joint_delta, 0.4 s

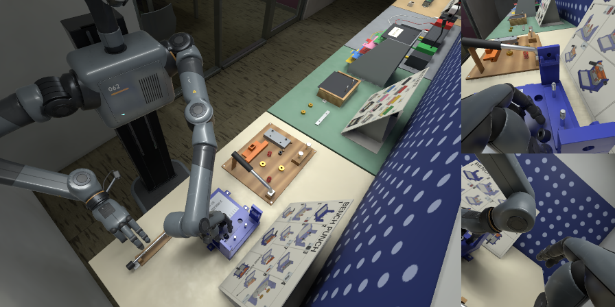R joints -18 89 -23 136 -28 -36 103, 479 -245 140, 49 8 -87, 86 13 50, 96, tips 17 -13 122, 29 106 123, 6 107 125, -13 40 67. L joints 81 -3 -85 26 -123 96 -11, 628 -10 29, 46 9 -88, 36 -93 10, 16, tips 17 -24 124, 26 -70 125, 6 -44 75, -13 -40 67. Torso joints 672. Base. Camera 822 -183 874, -44 40 -80, 64 77 4

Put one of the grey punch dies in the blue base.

R502500499499501500499500t500500500i500500500m500500500r500500500 L497508510504510498520503t500501500i500497501m500500500r500500500
